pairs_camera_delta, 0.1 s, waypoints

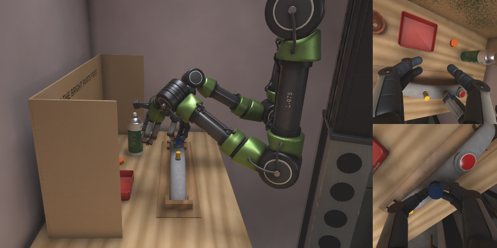R -34 59 1180, -8 90 42, 55 -31 77, 18, tips 0 -18 145, 12 16 146, -12 18 146. L -140 35 1053, -43 72 55, -11 -65 76, 49, tips 0 33 146, 12 -33 147, -12 -32 147. Base. Camera 609, 4 -94 -35

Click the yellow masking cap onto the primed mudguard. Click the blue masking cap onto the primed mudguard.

R: position x=-1 y=+9 z=+3 rotation rx=-0.6 ry=+0.0 rz=+0.0 grip=-14 thumb thumb_x=+0 thumb_y=+20 thumb_z=-8 index index_x=+0 index_y=-17 index_z=-7 middle middle_x=+0 middle_y=-21 middle_z=-10 | L: position x=+1 y=+0 z=+0 rotation rx=-0.4 ry=+0.5 rz=-0.2 grip=-1 thumb thumb_x=+0 thumb_y=+0 thumb_z=+0 index index_x=+0 index_y=+0 index_z=+0 middle middle_x=+0 middle_y=+0 middle_z=+0 | base forward=+0 left=+0 turn_left=+0.0
